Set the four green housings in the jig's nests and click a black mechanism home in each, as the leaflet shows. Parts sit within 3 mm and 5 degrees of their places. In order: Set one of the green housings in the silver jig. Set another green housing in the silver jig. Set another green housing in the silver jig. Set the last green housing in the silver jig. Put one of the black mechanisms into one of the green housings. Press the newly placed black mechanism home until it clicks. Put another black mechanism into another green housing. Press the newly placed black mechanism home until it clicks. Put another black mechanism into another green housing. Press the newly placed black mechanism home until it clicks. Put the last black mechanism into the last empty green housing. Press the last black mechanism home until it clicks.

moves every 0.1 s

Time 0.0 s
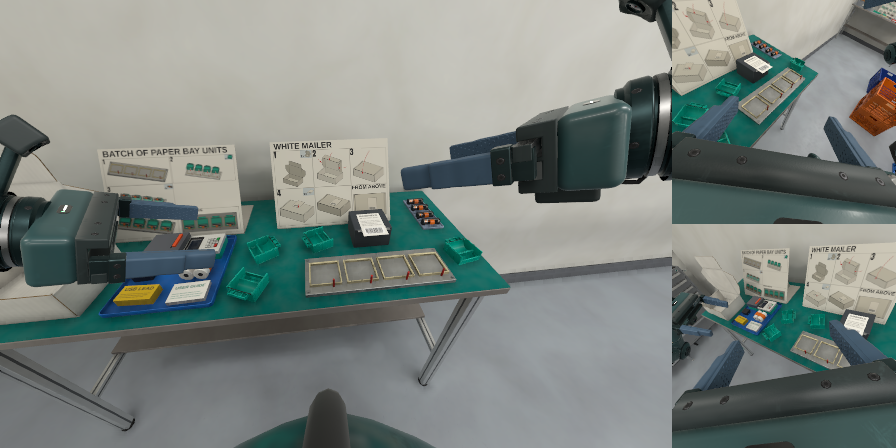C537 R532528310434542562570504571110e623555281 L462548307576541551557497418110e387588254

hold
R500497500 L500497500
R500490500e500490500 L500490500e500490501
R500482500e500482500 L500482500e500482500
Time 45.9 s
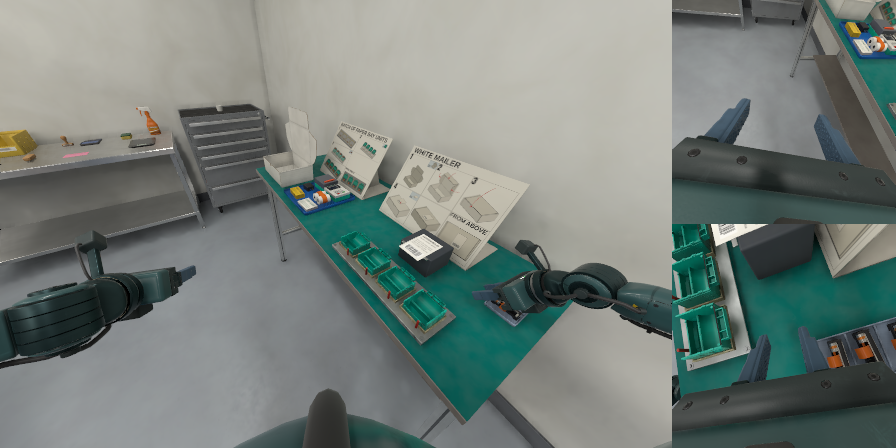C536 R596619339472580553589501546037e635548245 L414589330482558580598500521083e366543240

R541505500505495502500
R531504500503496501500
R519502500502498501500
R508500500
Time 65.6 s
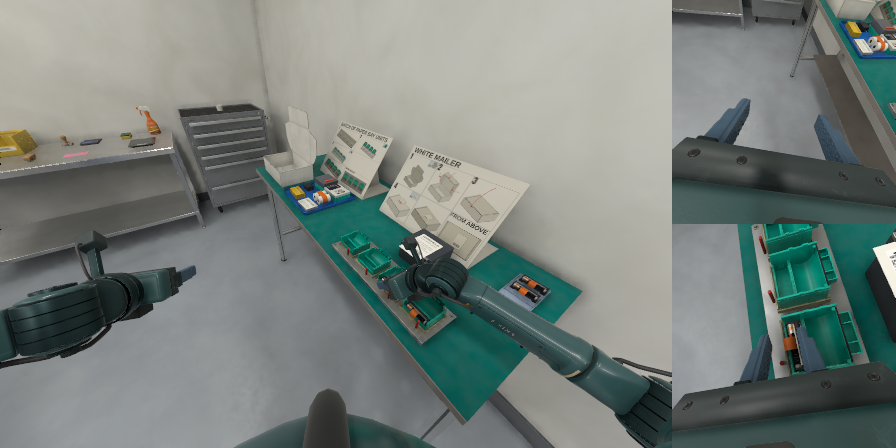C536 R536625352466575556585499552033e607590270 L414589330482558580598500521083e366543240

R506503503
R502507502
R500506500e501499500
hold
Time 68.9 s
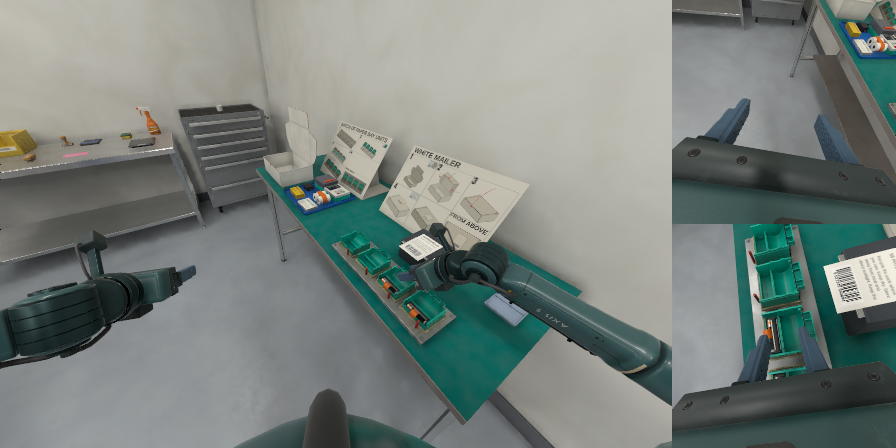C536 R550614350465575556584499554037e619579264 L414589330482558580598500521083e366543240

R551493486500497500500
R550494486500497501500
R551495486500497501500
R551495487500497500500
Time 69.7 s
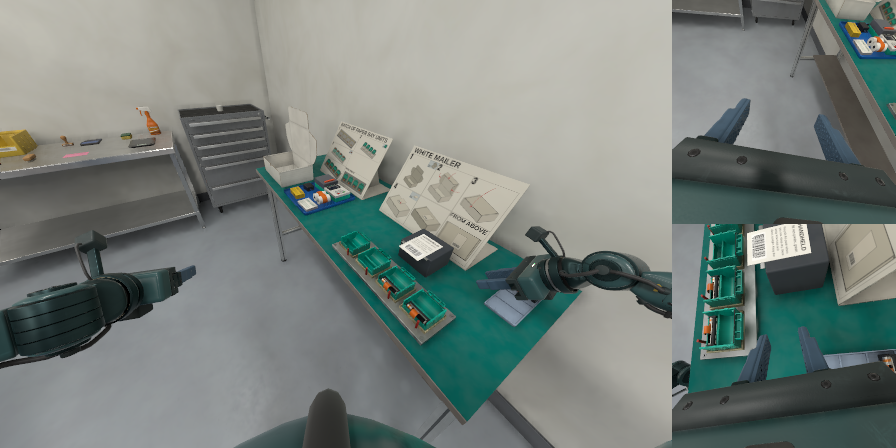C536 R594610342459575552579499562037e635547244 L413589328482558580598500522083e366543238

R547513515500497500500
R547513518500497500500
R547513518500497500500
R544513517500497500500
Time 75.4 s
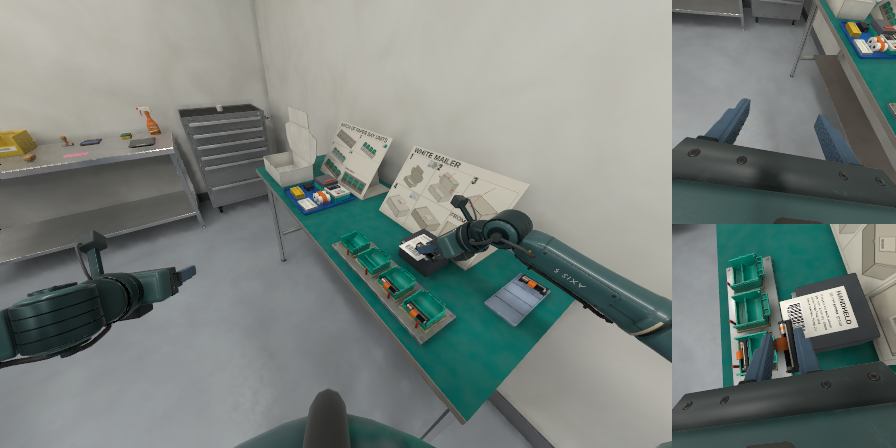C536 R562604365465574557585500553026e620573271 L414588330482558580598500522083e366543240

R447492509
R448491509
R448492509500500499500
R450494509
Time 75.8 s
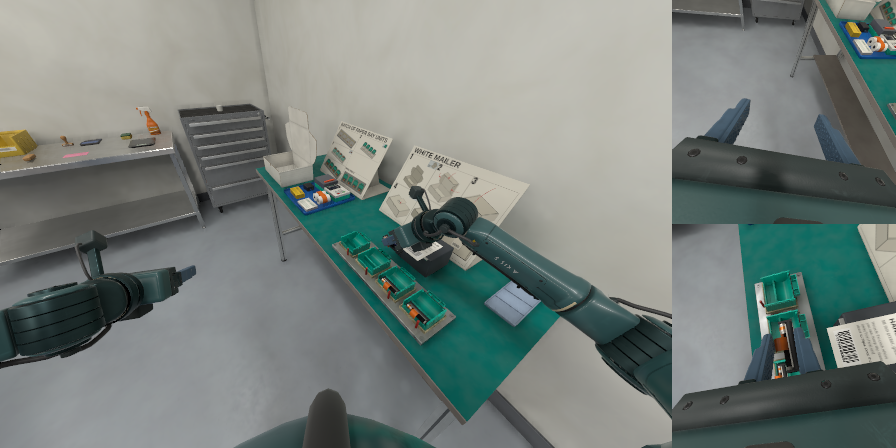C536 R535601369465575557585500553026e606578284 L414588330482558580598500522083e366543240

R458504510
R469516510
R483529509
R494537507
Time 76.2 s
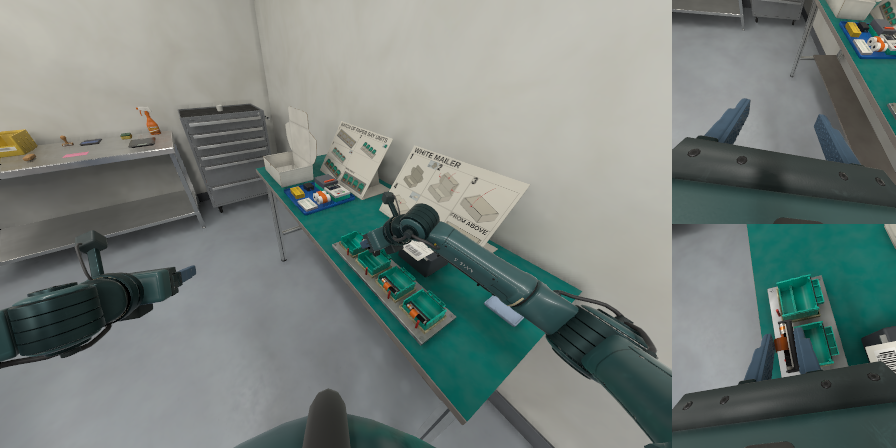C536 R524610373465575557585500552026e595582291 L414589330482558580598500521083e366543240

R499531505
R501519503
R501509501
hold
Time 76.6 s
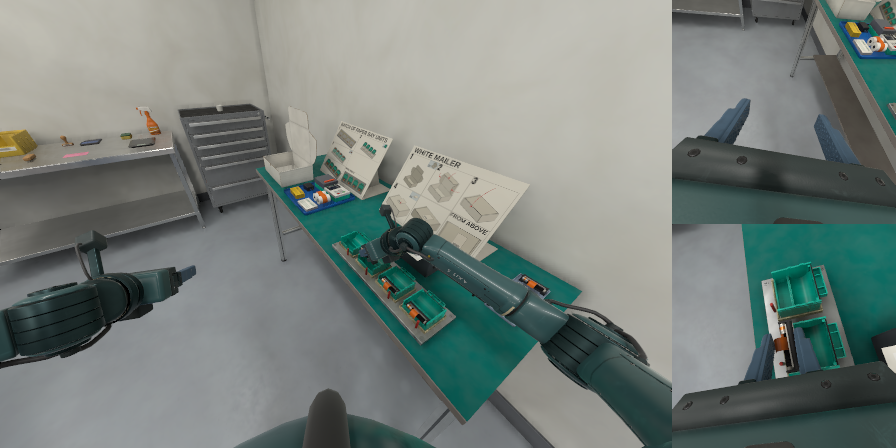C536 R524617375465575557585500552026e593585289 L414589330482558580598500521083e366543240

R500500499
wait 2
R501502501
R501504501
R501507500
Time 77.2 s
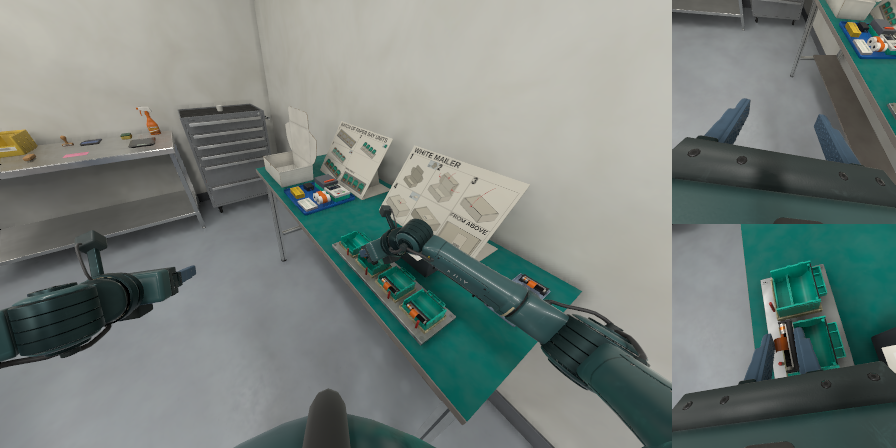C536 R524618375465575557585500552026e593585289 L414589330482558580598500521083e366543240

R501510501
R501513501
R501514500
R500513500
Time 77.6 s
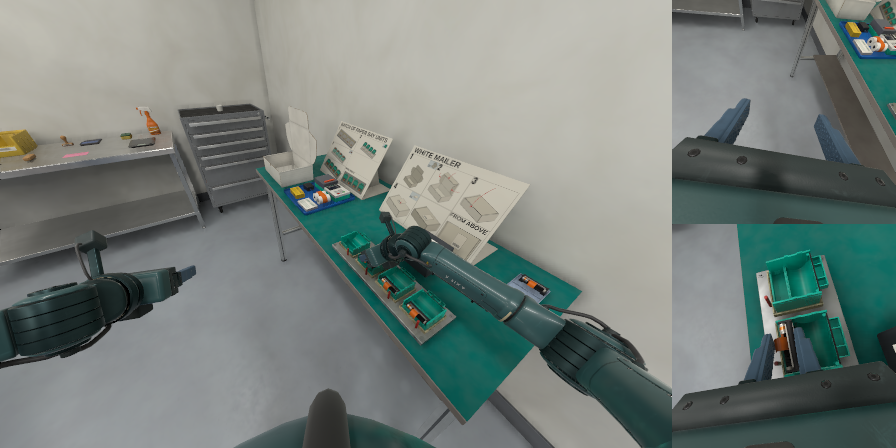C536 R525623375465575557585500552026e593587288 L414589330482558580598500521083e366543240

R500511500
R500509500
R500506500
hold
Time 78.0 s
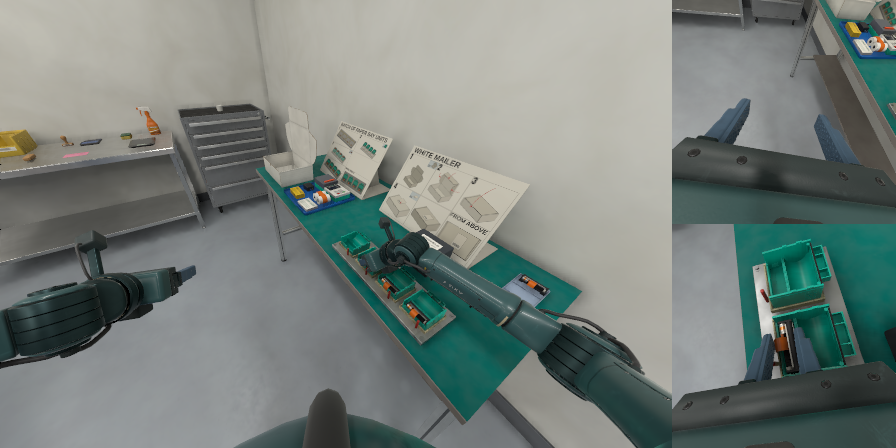C536 R525627375465574557585500552026e592588287 L414588330482558580598500521083e366543240

R500502500
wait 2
R500500500
R500499500499500500510
R500499500500500500507
hold
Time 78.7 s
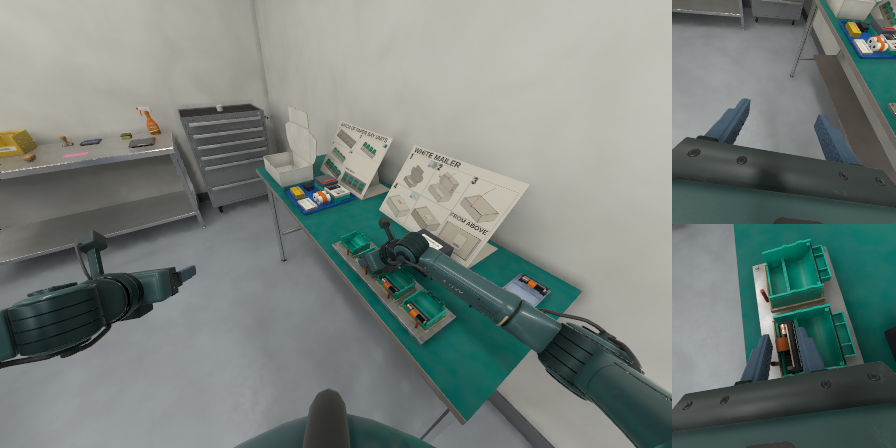C536 R525627375465575557585500552033e592588287 L414589330482558580598500521083e366543240

hold
R500499500
R500495500
R499491500
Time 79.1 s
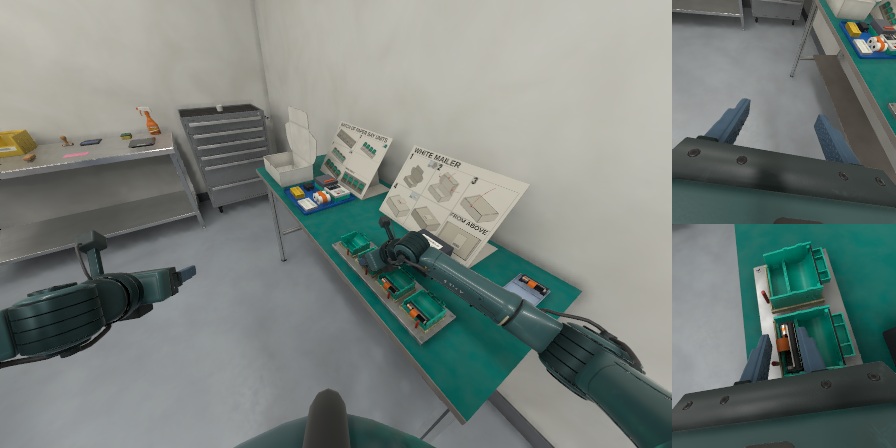C536 R525626375465574557585500552033e592588287 L414588330482558580598500521083e366543240

R495493497
R492498495
R494504496
R498508499
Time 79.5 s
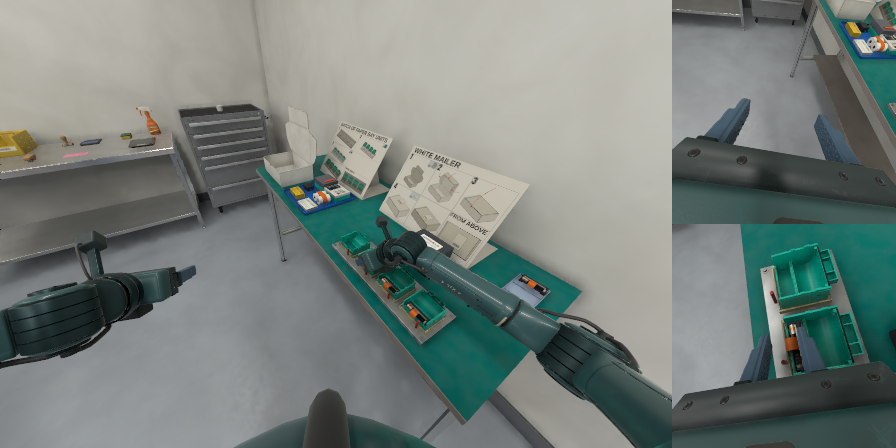C536 R523625373465574557585500552033e592588288 L414589330482558580598500521083e366543240

R499511501
R499512502
R500513502
R500511500
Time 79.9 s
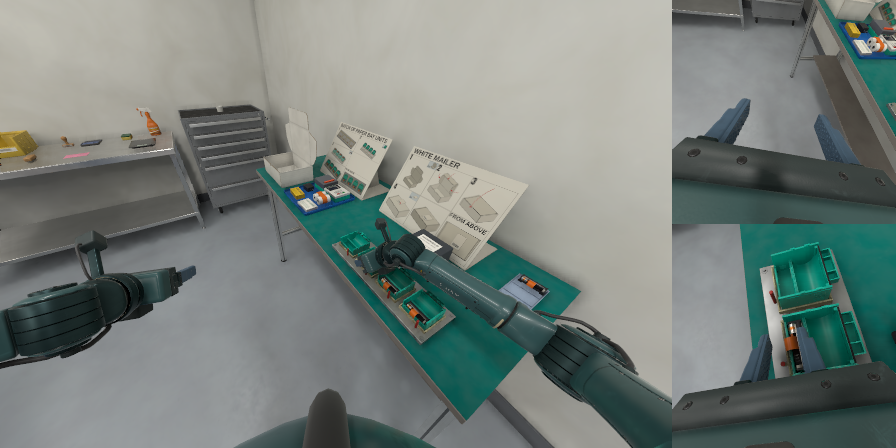C536 R519628374465573558585499553033e588591287 L411590329482557580598500522083e363545240

R501504500
R502497499e504494503
R506496501
R509497504
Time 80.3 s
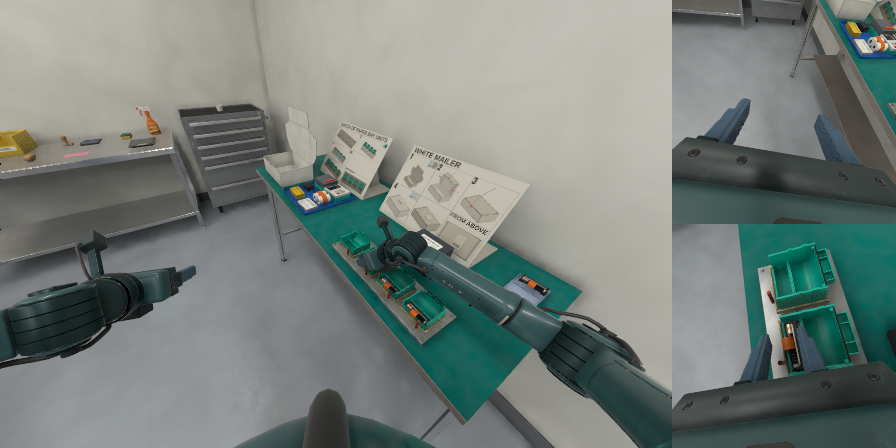C536 R524625374465574557585500552033e592587288 L414589330482558580598500521083e366543240

R506503504
R502507502
R500507500
hold
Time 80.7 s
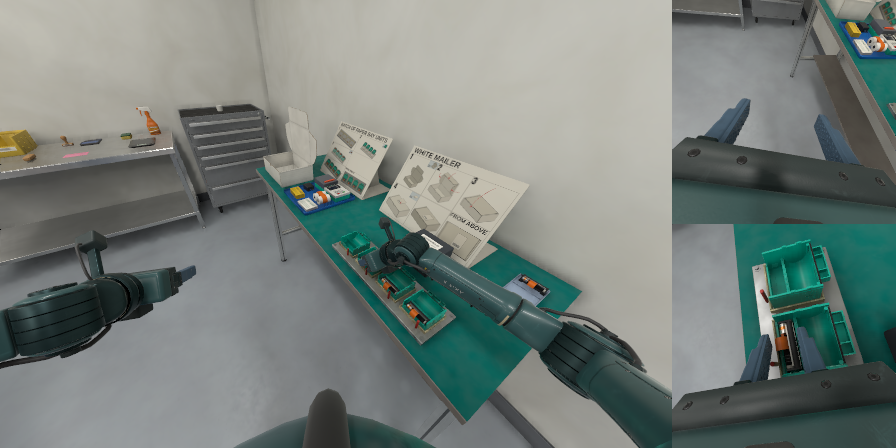C536 R525627375465574557585500552033e593587288 L414588330482558580598500521083e366543240

hold
R499501499499500500482
hold
R500501500
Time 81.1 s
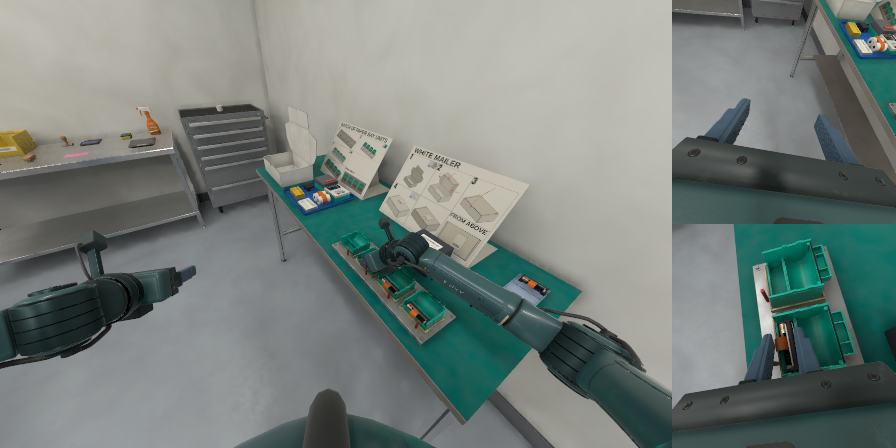C536 R525627375465575557585500552026e592587288 L414589330482558580598500521083e366543240

hold
R500501500
R500499500
R500497500
R500495501
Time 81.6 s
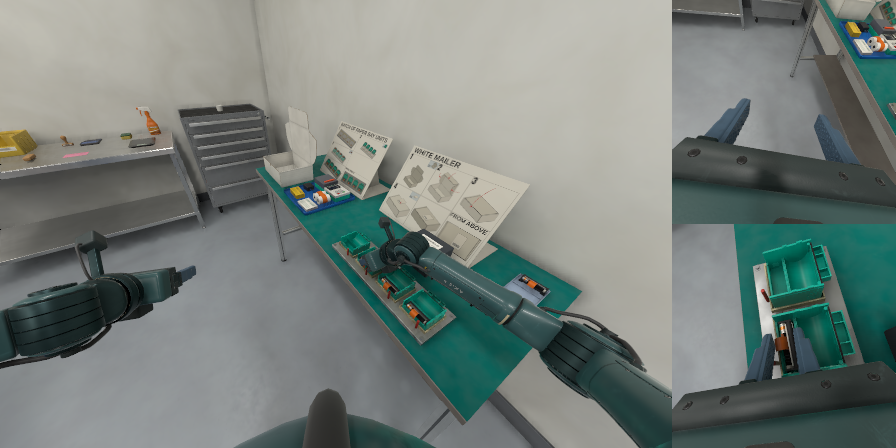C536 R525627375465575556585500552026e593587288 L414589330482558580598500521083e366543240

R500495501
R500497500
hold
hold
hold
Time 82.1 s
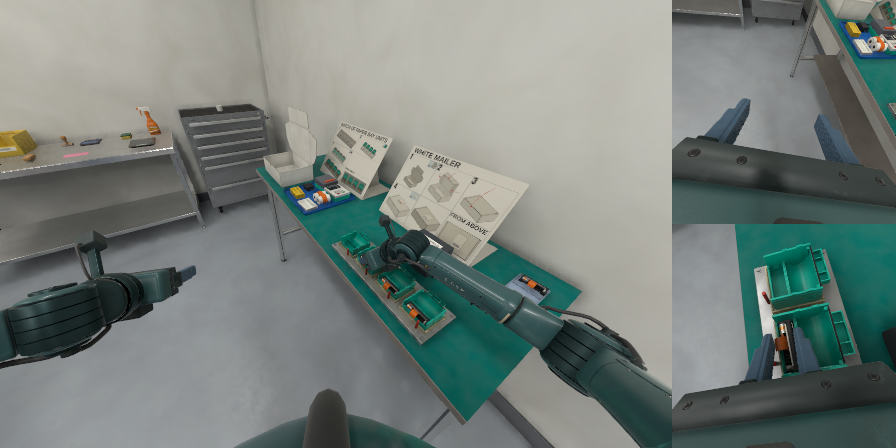C536 R525626375465575556585500552026e593587288 L414589330482558580598500521083e366543240

R500503500
R500505500500500500511
R500504500
hold
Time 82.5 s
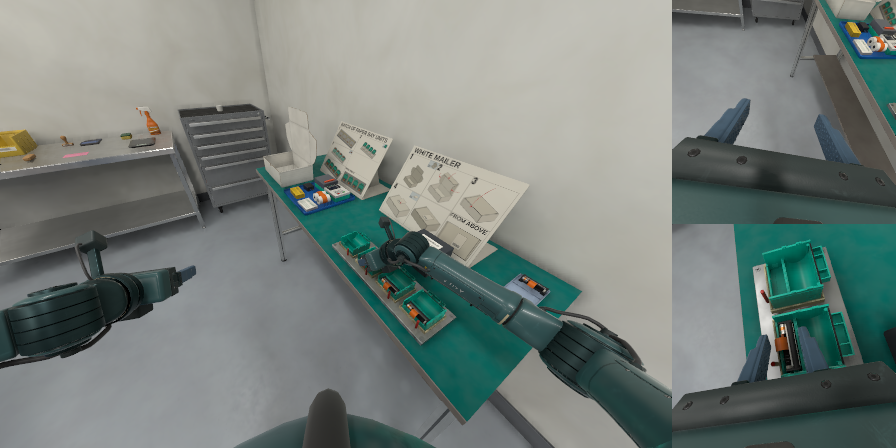C536 R525627375465575556585500552037e592587288 L414589330482558580598500521083e366543240

hold
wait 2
R500492500
R501483499
R508474498
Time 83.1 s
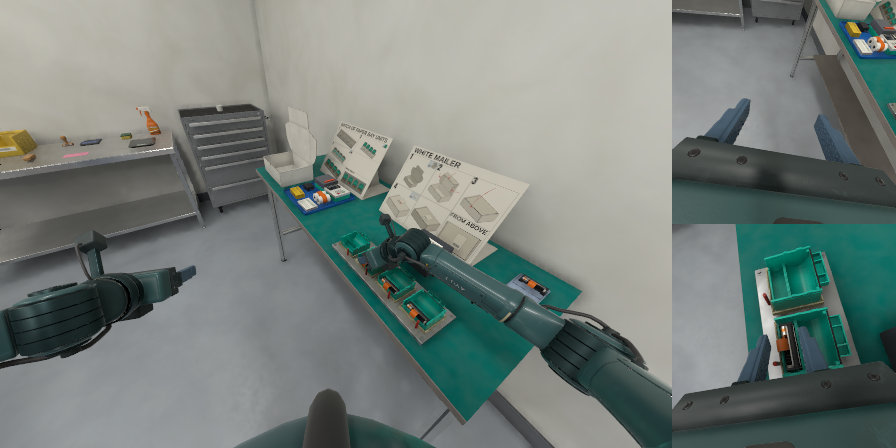C536 R525623375465575556585500553037e593586288 L414589330482558580598500521083e366543240

R518470496
R531472493
R542478491
R548482489
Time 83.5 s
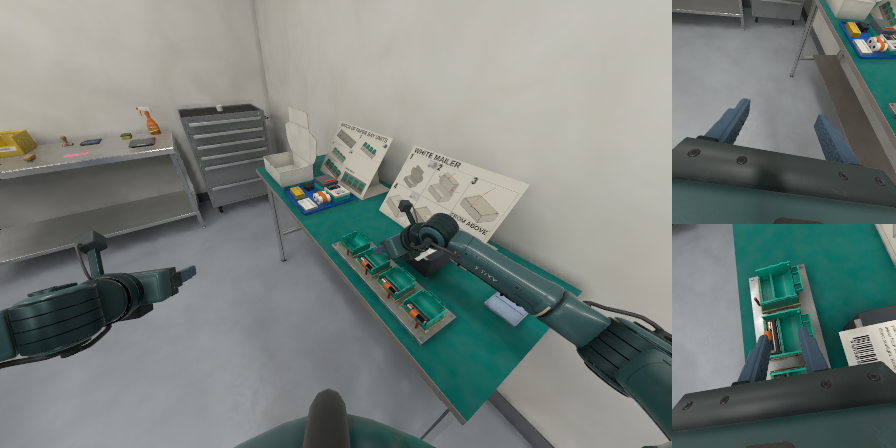C536 R535613372465575557585500552037e604580284 L414589330482558580598500521083e366543240

R550484489
R550484489
R550483489
R550484489500500501500
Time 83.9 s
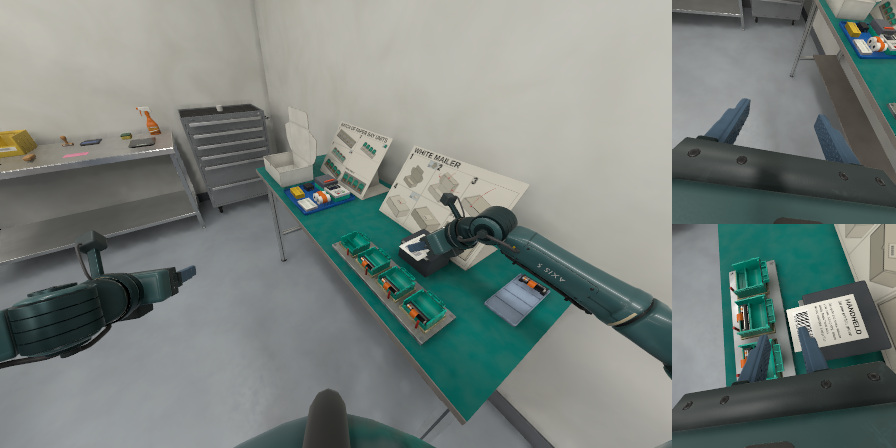C536 R560604367465575557585500552037e618572273 L414589330482558580598500521083e366543240

R551483489
R550484488
R551484488
R551484489
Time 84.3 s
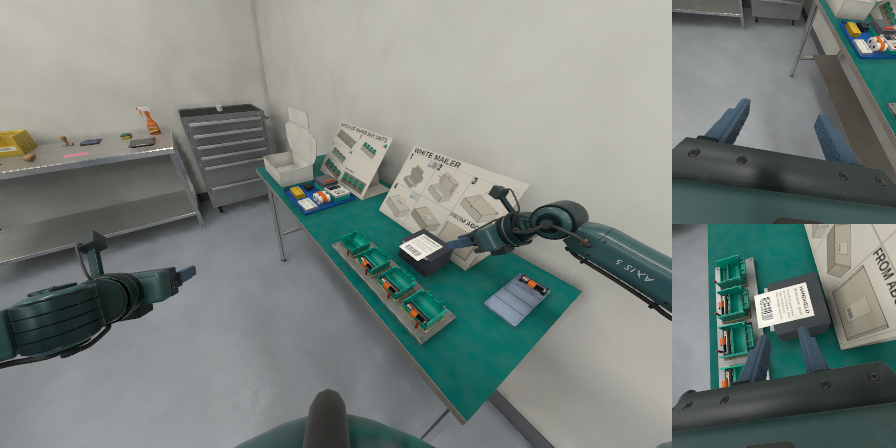C536 R579597362465574557585500553037e628562261 L414589330482558580598500521083e366543240

R551483489
R550484489
R550483489
R550484488500499500500
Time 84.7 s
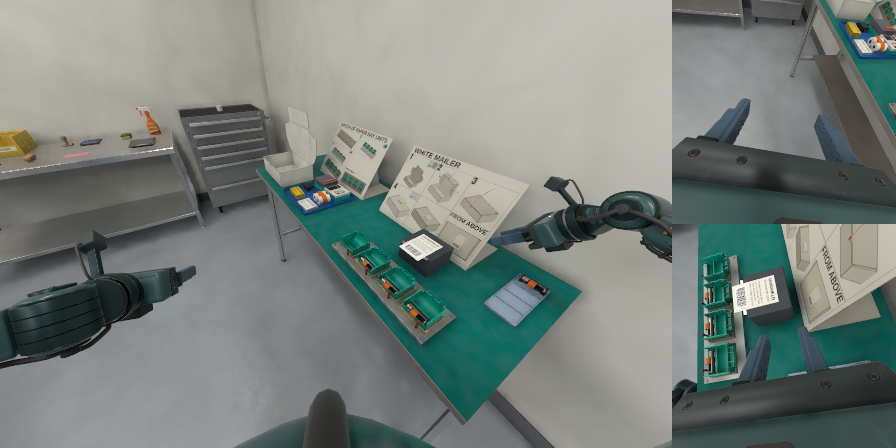C536 R602590357465575557585500553037e633552252 L414589330482558580598500521083e366543240

R550484488
R550484489
R549487489500500500500
R542497492
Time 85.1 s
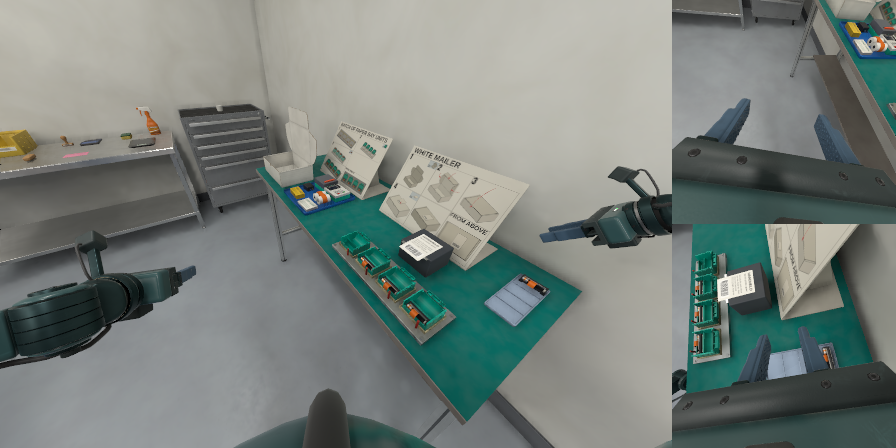C536 R627582352464574557585500553037e635546247 L414589330482558580598500521083e366543240

R534512497500500500500
R524529504
R516543509
R512551510
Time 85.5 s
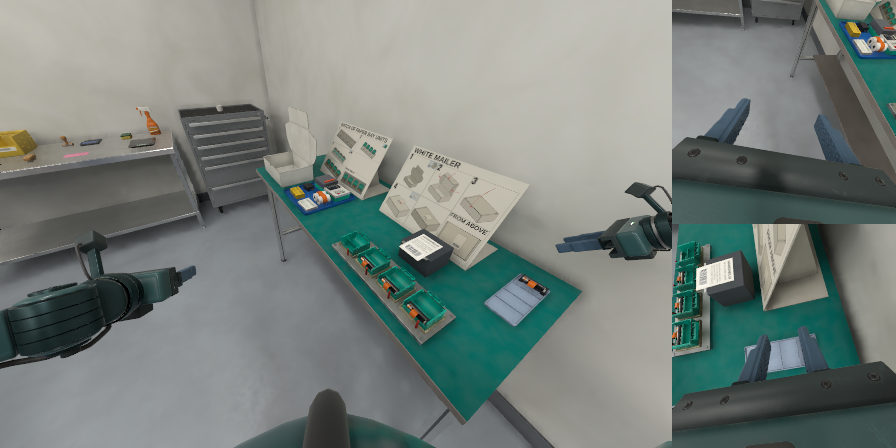C536 R639593353464574556584500554037e633552251 L414589330482558580598500521083e366543240

R511552511
R510549511
R509545510
R507535507
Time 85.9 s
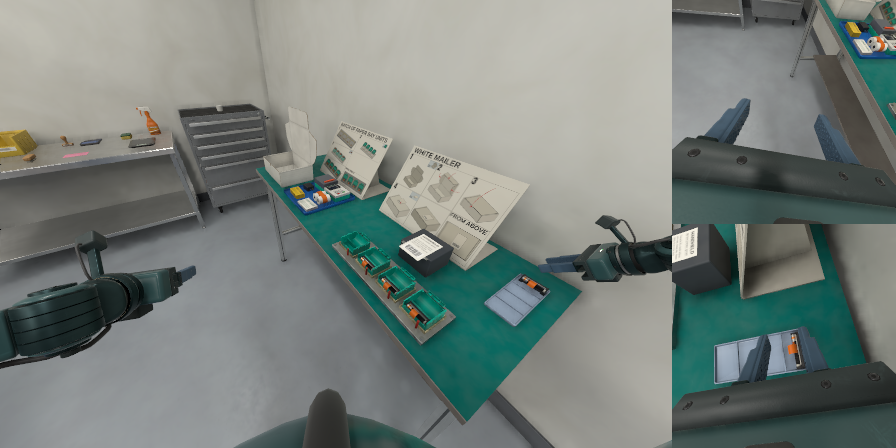C536 R643615357464574557584500554037e628564261 L414589330482558580598500521083e366543240

R504522505
R502510502
hold
R500500500500500500500
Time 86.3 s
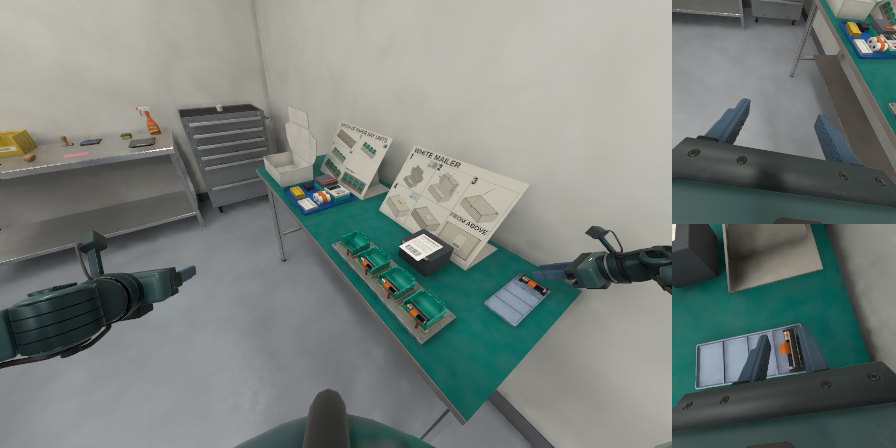C536 R645621358464574557585500553037e625567264 L414589330482558580598500521083e366543240

hold
hold
R500505500
R500511499
R499517499500501500500
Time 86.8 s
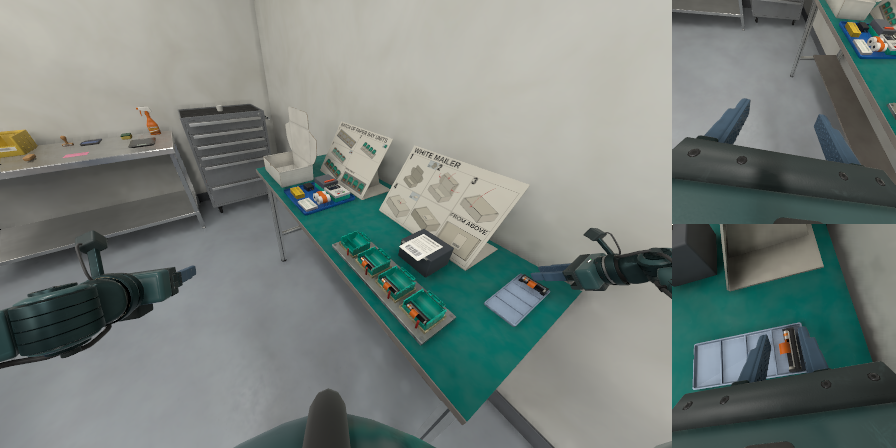C536 R645623358464574556584500553037e625568265 L414589330482558580598500521083e366543240

R499520499
R500516500
R500510500
R500505500
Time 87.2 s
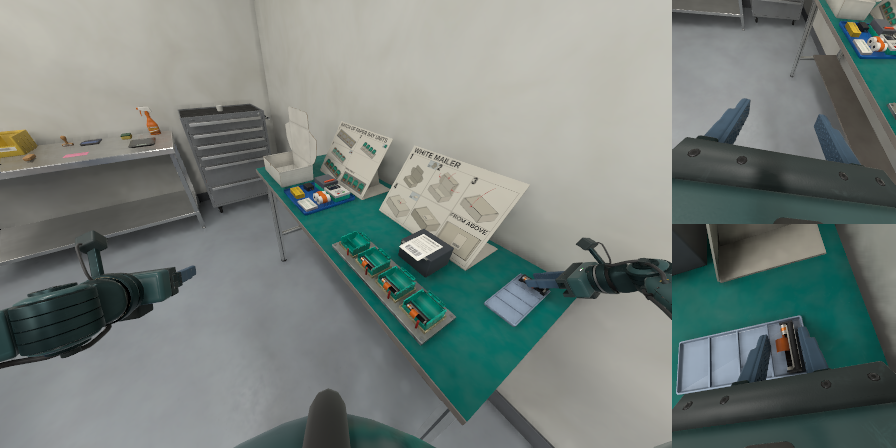C536 R644630357465574557585500553037e623571266 L414589330482558580598500521083e366543240

hold
hold
R500500500500500500479
hold
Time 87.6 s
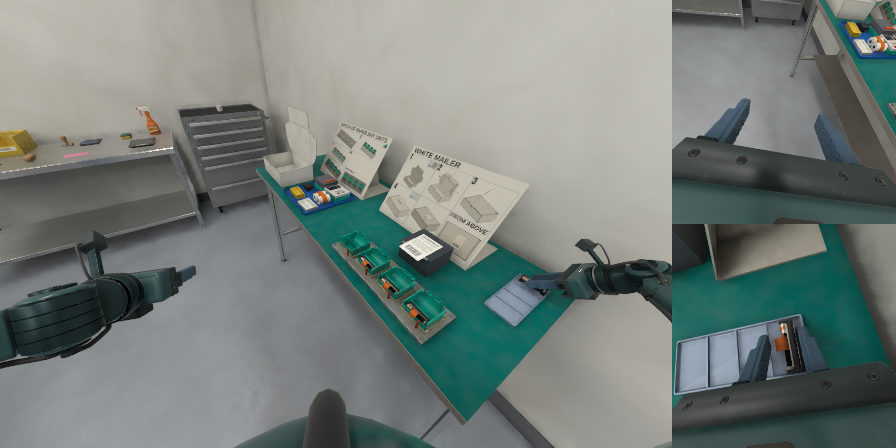C536 R644630357465574557585500553032e623571267 L414589330482558580598500521083e366543240

hold
hold
hold
hold
R500494500
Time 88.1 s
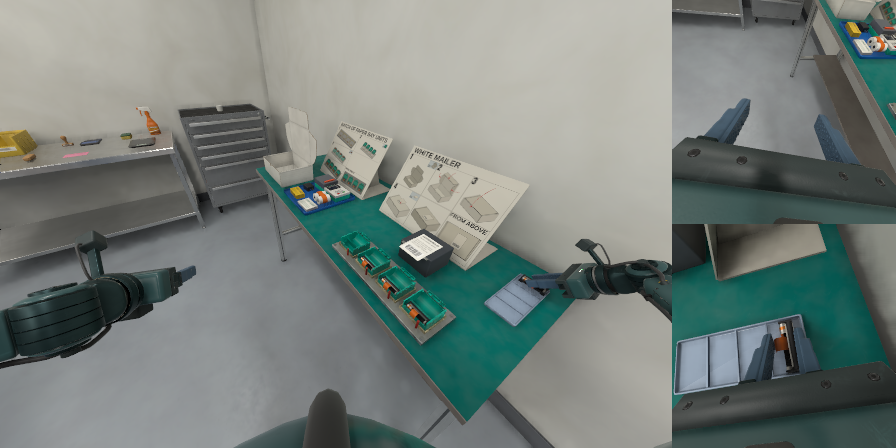C536 R644630357465574557585500553026e623571267 L414589330482558580598500521083e366543240

R500486500
R499476500
R495470501
R486471503
